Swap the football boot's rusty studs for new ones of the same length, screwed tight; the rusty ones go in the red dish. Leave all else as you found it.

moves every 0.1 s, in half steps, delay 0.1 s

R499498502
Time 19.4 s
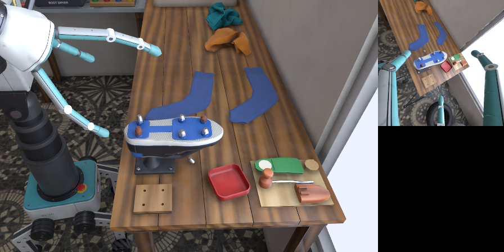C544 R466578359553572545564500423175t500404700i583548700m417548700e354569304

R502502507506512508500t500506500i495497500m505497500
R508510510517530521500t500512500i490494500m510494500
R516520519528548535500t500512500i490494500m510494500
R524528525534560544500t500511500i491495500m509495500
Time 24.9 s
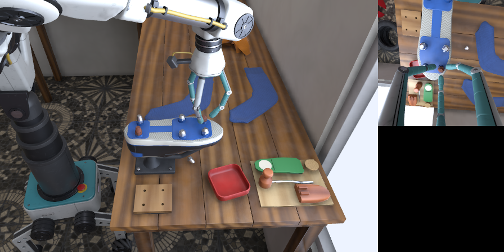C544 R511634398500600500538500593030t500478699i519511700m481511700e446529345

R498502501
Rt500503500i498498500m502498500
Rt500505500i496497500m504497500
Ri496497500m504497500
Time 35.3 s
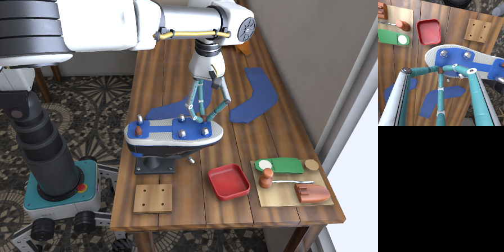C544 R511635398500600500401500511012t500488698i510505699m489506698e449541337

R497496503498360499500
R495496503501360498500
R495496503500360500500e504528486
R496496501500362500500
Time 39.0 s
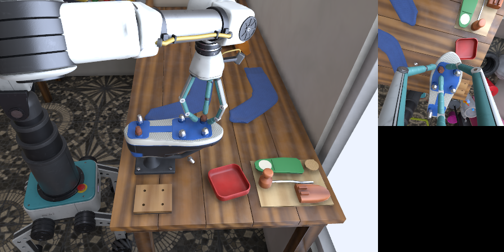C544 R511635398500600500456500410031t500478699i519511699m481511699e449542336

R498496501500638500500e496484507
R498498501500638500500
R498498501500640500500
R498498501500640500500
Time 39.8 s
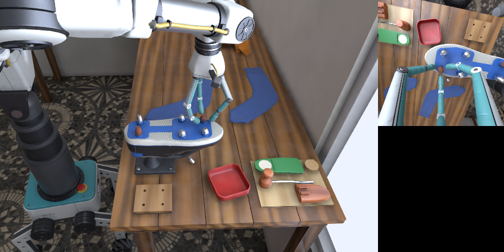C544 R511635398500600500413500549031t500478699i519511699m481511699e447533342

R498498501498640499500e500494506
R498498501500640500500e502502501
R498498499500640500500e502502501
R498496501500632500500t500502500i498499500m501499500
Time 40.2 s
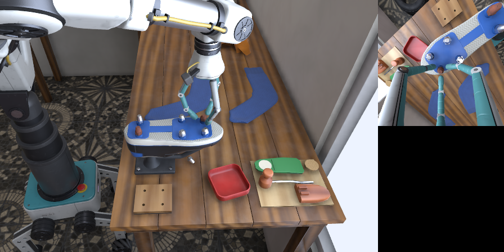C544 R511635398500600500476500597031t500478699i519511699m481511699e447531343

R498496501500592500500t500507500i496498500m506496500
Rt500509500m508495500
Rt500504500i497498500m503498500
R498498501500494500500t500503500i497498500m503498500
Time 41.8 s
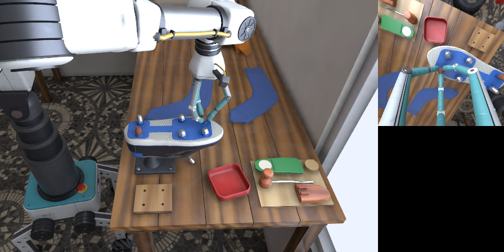C544 R511635398500600500400500500012t500488698i511506698m489506699e449541337

R495496503500360500500i478488490m523487489e506528487
R496496501500360500500
R496496501500360500500
R496496501500360500500e503526488
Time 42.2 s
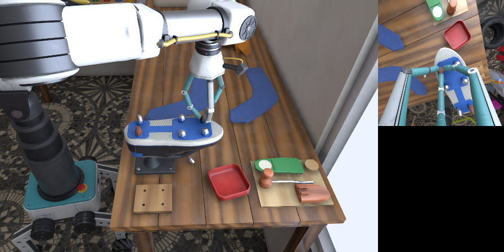C544 R511635398500600500439500421012t500488698i511505698m489506698e450546335

R496496501500362500500
R496496501500362500500
R496496501500362500500e505526491
R496496501500360500500
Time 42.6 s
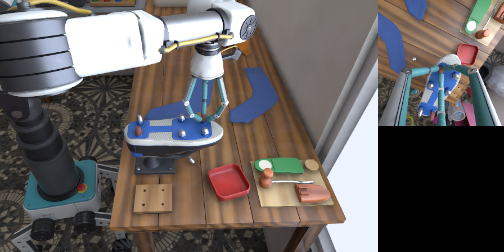C544 R511635398500600500505500400012t500488698i511505698m490507698e450548334

R496496501500360500500
R496496501500360500500i476489490m522485490
R498496501500360500500
R498496501500360500500
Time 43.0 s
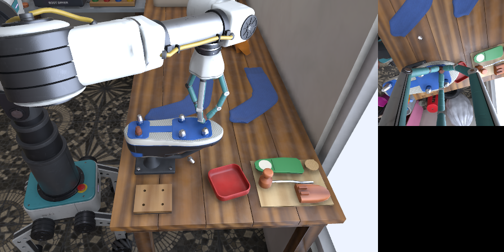C544 R511635398500600500577500436011t500488698i511506698m490507698e451551333

R498498501500362500500
R498498501500368500500
R498498501500406500500
hold
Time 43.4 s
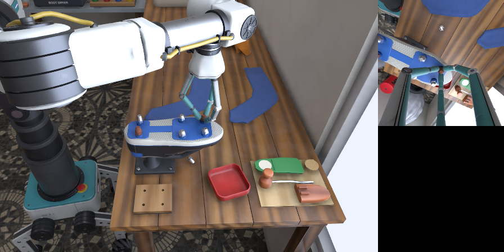C544 R511635398500600500599500511011t500488698i510506698m489506699e451552333

R498496501500482500500
hold
hold
hold
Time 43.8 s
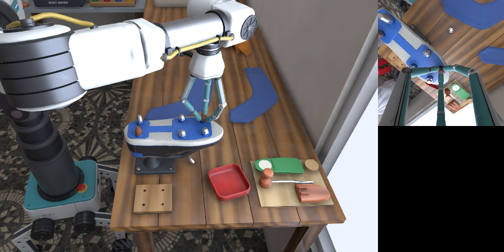C544 R511635398500600500595500532011t500488698i510506698m489506699e451552333

Rt500509497i489494495m512493495
R498498501500510500500t500500499i500500501m500500501
R498498501500548500500t500499500i501500500m499500500
R498496501500590500500t500499500i501501500m499500500
R498496501500620500500t500498500i501501499m498500499
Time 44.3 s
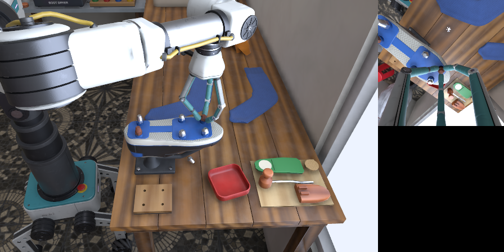C544 R511635398500600500598500518015t500487698i513507699m487508699e451552333

R498496501500632500500t500497500i501502500m498501500e497488503
R498496501500638500500t500493500i504503500m495503500
R498496501500640500500t500494501i505503501e500490506
R498496501500640500500
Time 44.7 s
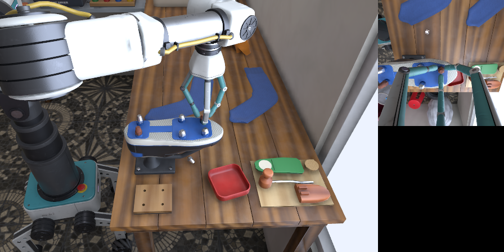C544 R511635398500600500583500444025t500481698i516509699m484509699e450549334

R495498503500638500500m498501500
R496498501500638500500e498488506
R498498501498640499500
R498496501500640500500
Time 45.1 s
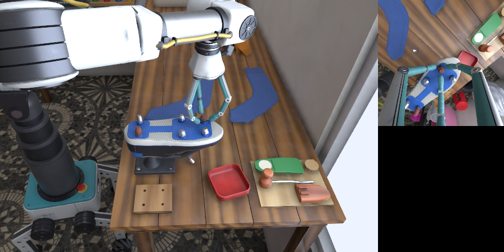C544 R511635398500600500517500401030t500479699i518511699m481511699e450546335

R498496501500640500500e498484508
R498496501500638500500
R498498501500638500500
R498498501500638500500e497482510
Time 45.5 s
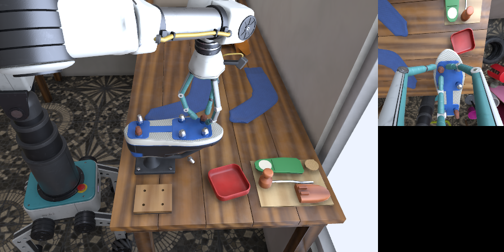C544 R511634398500600500440500420030t500479699i518511699m481511699e449542336

R498498501500640500500
R498496501500640500500
R498498501500640500500e496478514
R497496503498638499500
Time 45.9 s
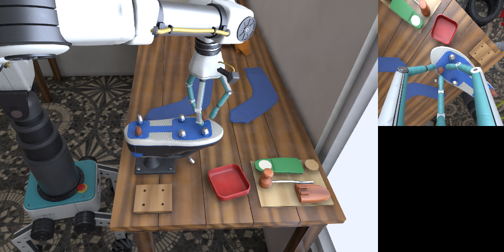C544 R511635398500600501401500489030t500479699i518511699m481511699e448538338

R497498503500638500500
R498496501500640500500e495476517
R498498501500640500500e498490508
R498496499500640500500e500496506
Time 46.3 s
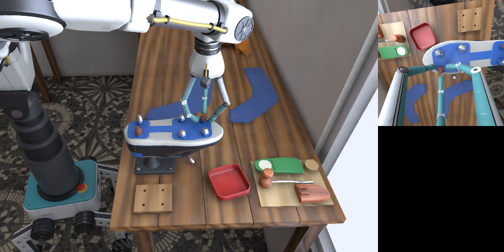C544 R511635398500600500424500565030t500479699i518511699m481511699e447532342

R498498501500638500500e502502501
R498498501500638500500e502502501
R498498501500632500500t500502500i498499500m502499500
R498498501500594500500t500507500i496498500m507496500
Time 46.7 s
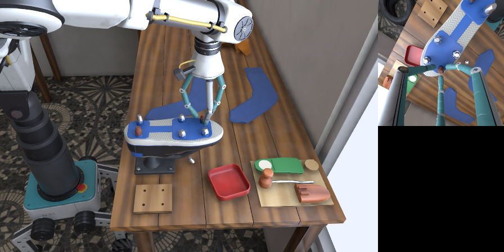C544 R511635398500600500495500600030t500479699i518511699m481511699e447531343

Rt500504500m508496500
R497496503500516500500t500504500i496498500m504498500
R498496501500494500500t500504500i496498500m503499500
R498498501500452500500t500500501i499499500m502499500
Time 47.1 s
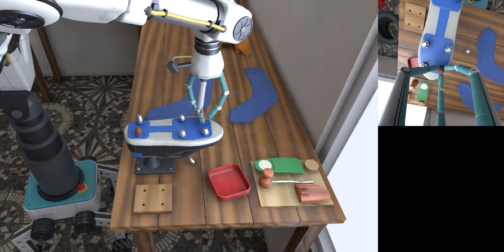C544 R511635398500600500524500597017t500486699i513508699m487507699e446529344

R498498501500410500500t500504498i494496497m508495497e508532477
R498498501500378500500t500509496i488493495m514492494
R498498501500366500500t500508497i490494496m514494495
R496496501500362500500t500509497i488492495m515493494e507538475
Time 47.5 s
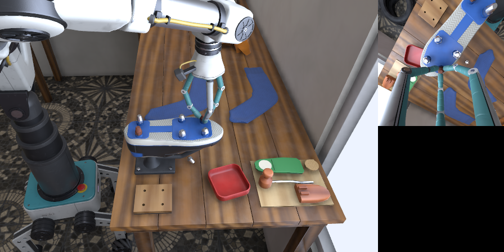C544 R511635398500600500474500597013t500487698i511507698m488506699e447533342

R496496501500362500500t500511496i486491494m518491493
R496496501500362500500
R498496501500360500500e507534481
R498496501501360498500
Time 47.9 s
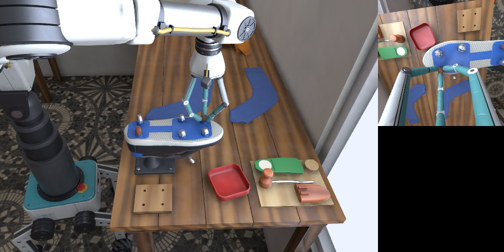C544 R511635398500600500408499539012t500487698i511506698m489505699e448539338

R498496501501360498500t500513496i484490493m520491492
R496496501501362498500t500511496i486492494m517492493e504530485
R498496501498362499500
R498496501498360499500
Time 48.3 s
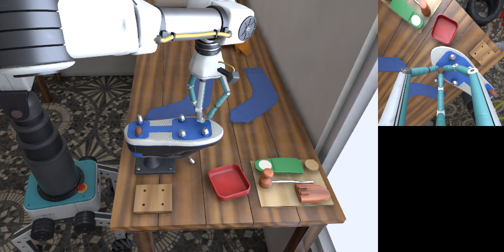C544 R511635398500600500408500460012t500487698i511506698m489505699e449543336

R498496501500360500500e505526489
R496496501500360500500
R496496501500362500500
R498496501500362500500e505524491
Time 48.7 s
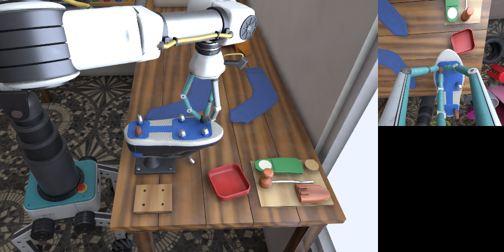C544 R511635398500600500467500406012t500487698i511506698m489506699e450546335

R498496501500360500500i485492494
R498496501500360500500t500510497m516491493
R496496501500360500500e503524490
R495496503500360500500
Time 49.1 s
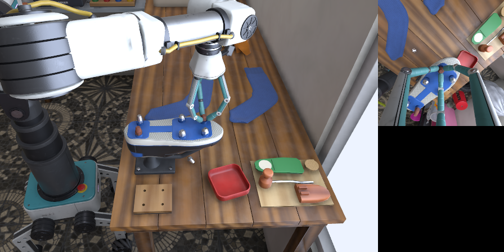C544 R511635398500600500536500407012t500487698i511506698m489506699e450549334

R496496501500360500500
R495496503500362500500t500511496i483491493m517490492
R496496501500362500500t500513495i481490492m520489491e501504498
R496496501500360500500t500515494i479488490m523487489
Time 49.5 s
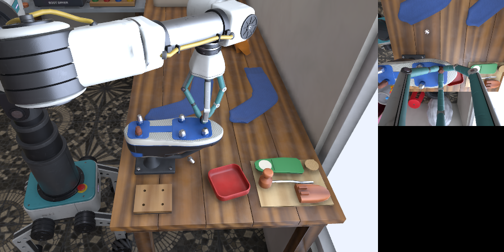C544 R511635398500600500593500462012t500487698i511507698m489506699e451551333

R498496501500368500500t500515495i478487490m524486489
R498496501500406500500
R498496501500450500500
Rt500509497i485491494m517491493
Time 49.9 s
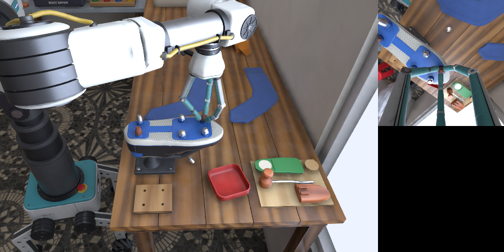C544 R511635398500600500596500529012t500488698i511507698m489505699e451551333

hold
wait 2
Rt500505499i492496497m509495497
R496496501500508500500t500501500i499500500m500500501
R496496501500546500500t500499500i501500500m499500500
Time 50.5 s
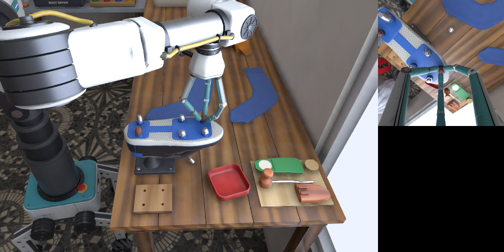C544 R511635398500600500594500533013t500487698i511507698m489506699e451551333

R496498501500590500500t500498500i501501500m499500500e499496502
R498498501500622500500t500497500i501501500m499500499
R497496503500634500500t500497500i501501500m498501500
R497496503500638500500i503502499m496502499e499490504
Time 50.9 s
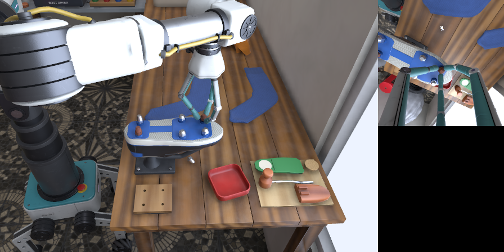C544 R511635398500600500600500492017t500485698i513508699m487507699e450550333

R498496501500638500500t500499500
R498496501500638500500t500499500m498501500
R498496501500640500500t500497501i502501501m498502501e498488506
R498496501500640500500t500497501i502501501
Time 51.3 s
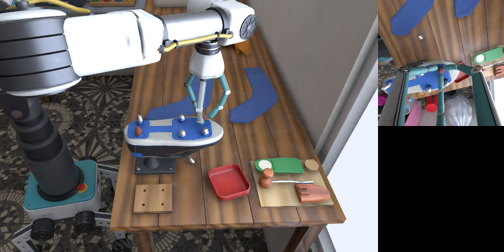C544 R511634398500600500555500417024t500482698i516510698m483509699e450546335

R498498501500640500500t500497501i502501501m498501500
R498498501500638500500m499501500e496482507
R498496501500638500500
R498498501498640499500t500499500e498484508
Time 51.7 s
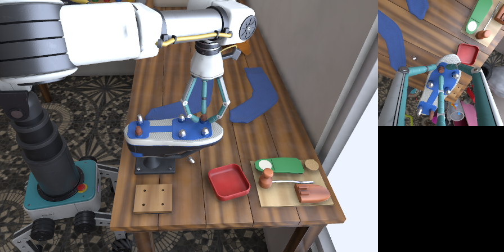C544 R511634398500600501487500401029t500479699i518511699m481510699e449544336

R498496501498640499500
R498498501500640500500
R498498501500638500500
R497496503500638500500e497482512
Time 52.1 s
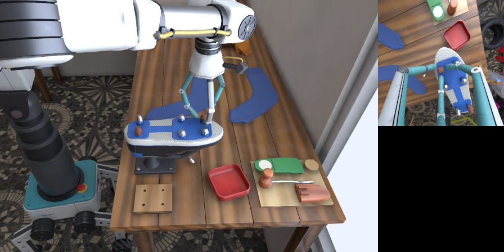C544 R511634398500600500419500441030t500478699i518511699m482511699e449540337

R497496503500638500500
R497496503500640500500
R498498501500640500500
R498496501500640500500e497474520
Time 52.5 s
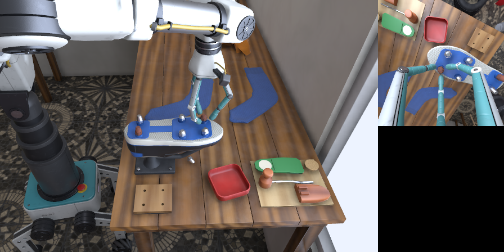C544 R511634398500600500402500518030t500478699i518511699m482511699e447535340

R498498501500638500500e499486512
R498498501500638500500e500494506
R498498499500640500500e503508497
R498496501500640500500e502504499
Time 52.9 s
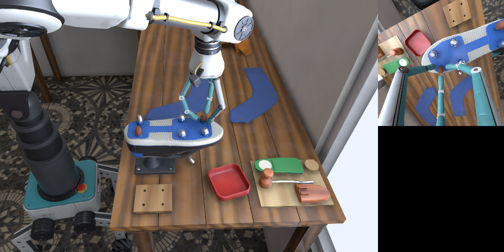C544 R511634398500600500446500584030t500478699i518511699m482511699e447531343

R498496501500632500500t500502500i499499500m502499500
R498498501500592500500t500505500i497498500m504498500
hold
Rt500505500i497498500m504498500
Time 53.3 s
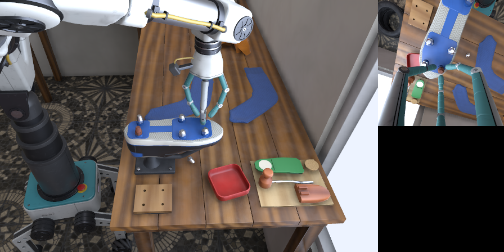C544 R511634398500600500517500599026t500481699i517510699m483510699e446530344

R498498501500494500500t500505500i497498500m504498500
R498496501500454500500i497498500m503498500
R498496501500410500500i497498500m502498500e508530479
R498496501500380500500t500504499i496498499m505497498
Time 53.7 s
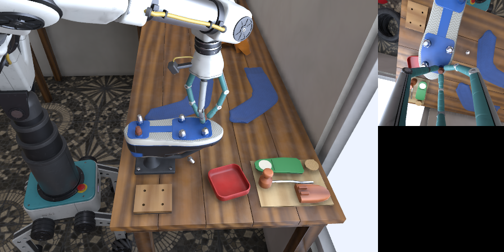C544 R511634398500600500516500599016t500486700i513508699m487508699e446530344

R498498501500366500500t500511496i489493495m515494494
R498498501498362499500t500515494i484490493m519491492e510538478
R497498503500360500500
R495496503500360500500t500513495i485492494
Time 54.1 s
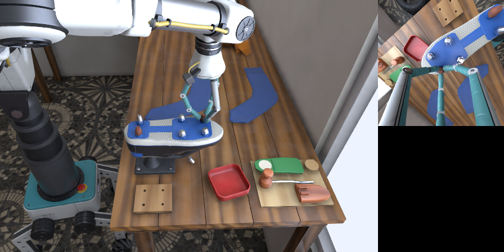C544 R511634398500600500446500584013t500488699i511506698m488507699e448535340

R495496503500362500500t500514495i483490493m520489492
R495496503501362498500t500517493i480489491m522488490e507534483
R495496503500360500500t500519493i478488490m525487489
R496496501500360500500m524487489
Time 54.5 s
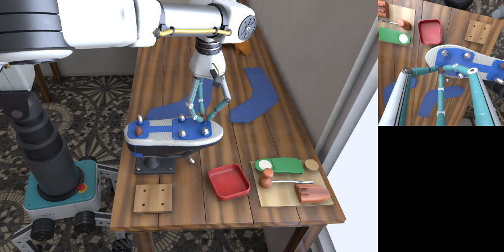C544 R511634398500600500402500519012t500488699i511506698m489507699e449540338

R495496503500360500500e506528487
R496496501500362500500
R496496501500362500500
R496496501500360500500e504528486
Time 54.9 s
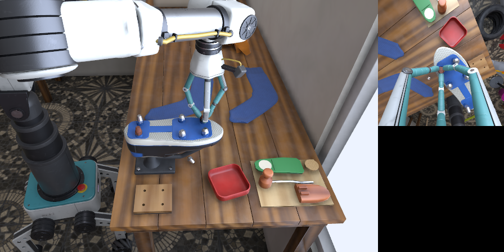C544 R511634398500600500425500433012t500488698i511505698m490507698e450545335

R496496501501360498500
R496496501500360500500i476489490m522486489
R496496501500360500500t500515494i480492492m519487491e503522490
R496496501500362500500t500513495i483493493m516489493
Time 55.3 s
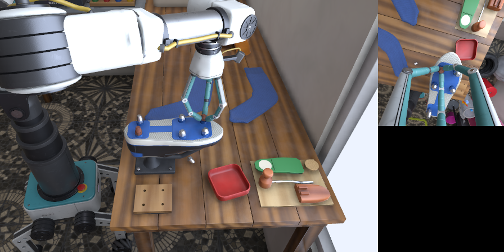C544 R511634398500600500498500400012t500488698i511506698m490507698e450548334

R496496501500362500500t500515494i480491492m519488491
R496496501500360500500t500517494i478489491m522486490e504522493
R498496501500360500500t500515495i480491492m519488492
R498498501500360500500t500517494i477490490m521486490
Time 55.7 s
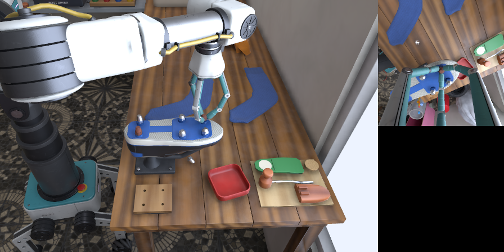C544 R511634398500600500571500430012t500489698i511506698m490507699e451551333

R498498501500362500500t500518493i476489489m523485489
R498498501500362500500e500500500
R498498501500368500500m523484489
R498496501500406500500i476489490
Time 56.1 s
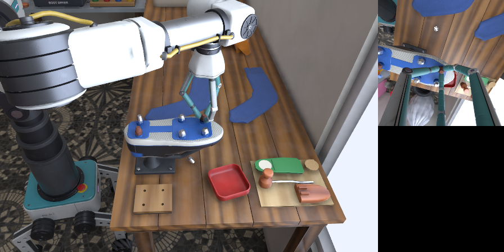C544 R511634398500600500600500503011t500489698i511506698m490507699e451551333

R498496501500448500500
Rt500514495i480491492m519487491
Rt500511496i484494494m516489493
hold
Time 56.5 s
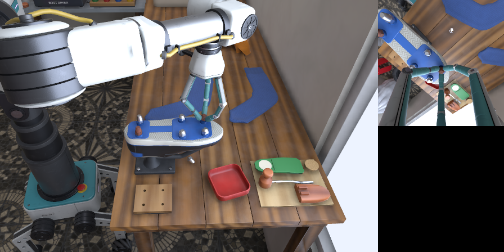C544 R511634398500600500594500534012t500489698i511506698m489507699e451551333

R498498501
R498496501
R498492501
R498490501
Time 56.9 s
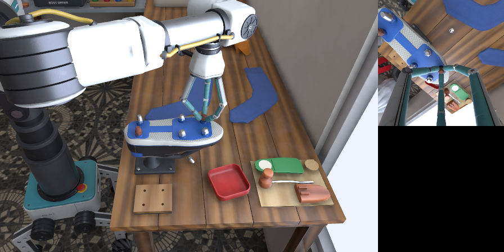C544 R511634398500600500594500535012t500489698i511507698m489507699e451551333

hold
hold
hold
R497484503500520494500
R498472501499540487500
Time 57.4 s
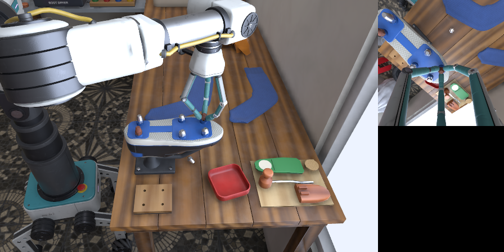C544 R511633398500600500594500534012t500489698i511507698m489507699e451551333

R498468501500568477500e476488481
R500476500503586468500e473488478
R504484501509598461500e468490473
R506486500515602459500t500512496i482493493m517487492e468494473
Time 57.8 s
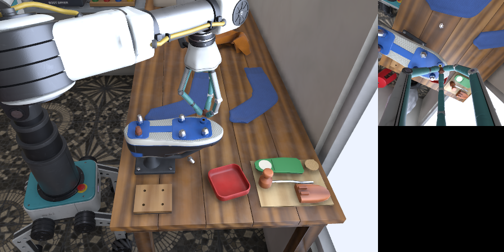C544 R512630398511599498599490502012t500489698i511507698m489507699e447548331

R507488498524604457500t500511497i483494494m516488493
R508490494530606456500t500513496i481492493m519487491
R510490492540604459500t500516494i479491491m522486489
R513492491548604461500t500518493i477489490m524485488e470520465
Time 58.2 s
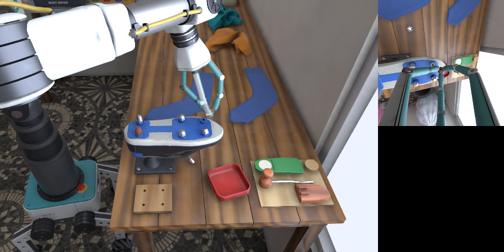C544 R515628397533594496577470444012t500488699i511507698m489507699e442547327

R515494490557604464500e473532464
R516496488565604468500e473540462
R516498486572602472500e470546459
R517500484579600478500e468552458
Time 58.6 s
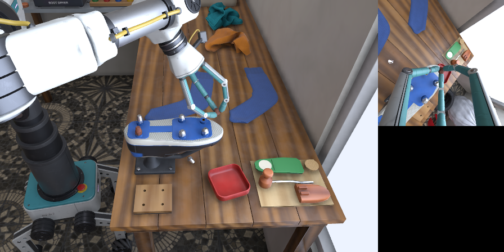C544 R519626395551586498524483404011t500489698i511507698m489507699e437550321

R519504482585598484500e464556457
R520506479590598489500e462564457
R521510477594596497500e460564458
R521514475597594501500e457566459
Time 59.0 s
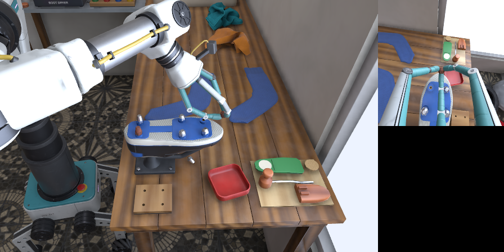C544 R524627392562578505461536415011t500489698i511507698m489507699e430561313

R522518473599590510500
R522524473601588519500
R522530473601584525500
R522534471599582533500
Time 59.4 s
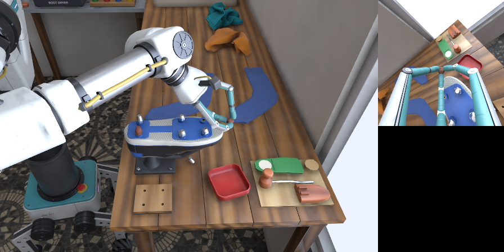C544 R527630388563576515430564468011t500489698i511507698m489507699e425568309

R520542470597580541500
R521548468595576547500
R519556468591574554500
R519566468588572559500
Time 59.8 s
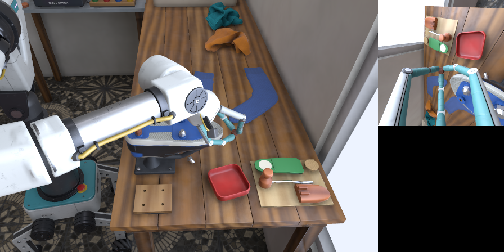C544 R531639384556576533420538546011t500489698i511507698m489507699e420576306

R516580471580570563500
R513592475572564563500
R509588482553552550500
R505574489535536532500
